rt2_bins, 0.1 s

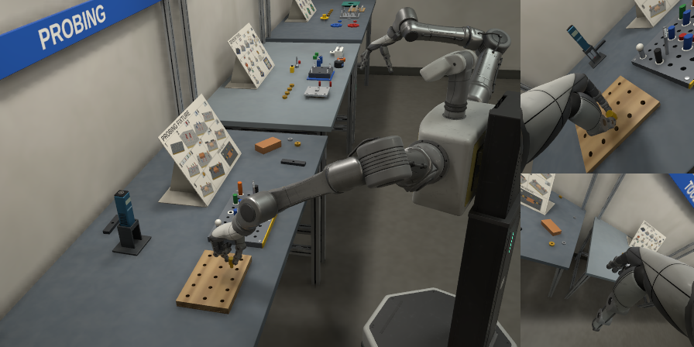R 508 -442 298, 0 0 -100, 100 0 0, 104, tips 9 -10 133, 25 112 135, 7 113 135, -11 113 131. L 434 665 77, 0 1 -100, -99 -12 0, 3, tips 16 -36 134, 18 -63 135, 7 -47 73, -11 -44 64. Base. Camera -357 1549 1000, 53 -70 -48, -81 -58 -5

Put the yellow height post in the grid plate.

0 128 128 128 128 128 128 0 128 128 128 128 128 128 128 128 128 128 128 128 139 115 134 128 128 128 255 128 128 128 128 128 128 128 128 127 128 128 127 128 128 128
